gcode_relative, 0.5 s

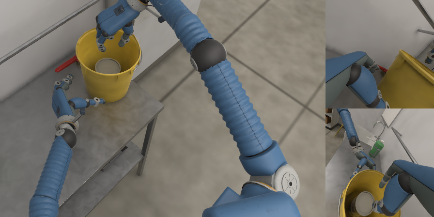R 858 -441 306, 10 -5 -99, 41 91 0, 33, tips 26 34 197, 27 116 200, 11 70 119, -19 65 107. L 872 -286 115, 6 -90 -42, -100 -7 0, 154, tips 27 17 196, 37 -167 198, 7 -168 200, -22 -169 194. Camera 161 358 1480, 24 -50 -83, -77 -62 15

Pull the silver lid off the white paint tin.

T1 G91 G1 X7.4 Y0.9 Z-41.1 A0.0 B0.0 C0.0 S71.6
T1 M100 (thumb) -0.1 -27.8 0.0
T1 M100 (index) -0.4 28.4 0.1
T2 G91 G1 X0.5 Y-13.2 Z-3.2
